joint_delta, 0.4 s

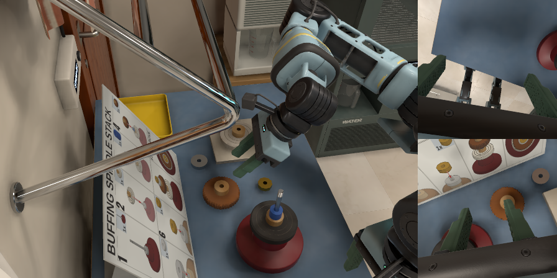R joints 144 68 -101 137 -111 90 87, 468 -317 173, 54 -20 -82, -33 -94 1, 46. L joints 149 22 -87 100 -61 98 -100, 428 57 276, 0 0 -100, 0 -100 0, 110. Torso joints 361. Base. Camera 730 188 828, -25 -65 -72, -94 34 2

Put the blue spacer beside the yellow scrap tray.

R556335554497626600686500 B500500500
